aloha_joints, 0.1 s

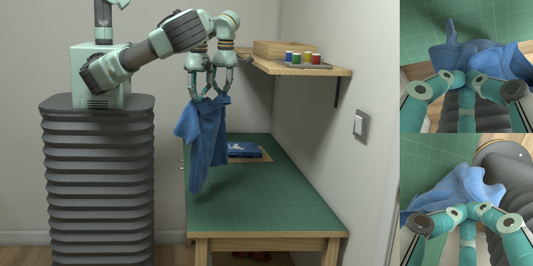R joints 120 40 -93 126 -97 109 63, 355 -157 418, 1 0 -100, -97 22 -1, 0, tips 0 -5 147, 6 3 148, -8 6 146. L joints 111 8 -89 88 -108 116 -30, 459 -31 420, 0 0 -100, 30 -95 0, 2, tips 0 7 147, 6 -6 148, -10 -5 145. Torso joints 449. Base. Camera 275 -1467 672, 7 96 -28, 100 -6 3
[1.939, 0.140, -1.553, 1.535, -1.893, 2.029, -0.532, 0.01, 0.000, 0.007, 0.147, 0.006, -0.006, 0.148, -0.010, -0.005, 0.145, 2.100, 0.706, -1.625, 2.204, -1.699, 1.908, 1.099, 0.00, 0.000, -0.005, 0.147, 0.006, 0.003, 0.148, -0.008, 0.006, 0.146, 0.449, 0.000, 0.000, 0.000]

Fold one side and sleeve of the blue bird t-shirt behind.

[1.949, 0.066, -1.584, 1.428, -1.878, 2.003, -0.748, 0.23, 0.000, -0.020, 0.129, -0.025, 0.015, 0.118, 0.020, 0.011, 0.122, 2.095, 0.717, -1.603, 2.235, -1.695, 1.916, 1.303, 0.26, 0.000, 0.021, 0.128, -0.028, -0.016, 0.117, 0.022, -0.013, 0.121, 0.449, 0.000, 0.000, 0.000]
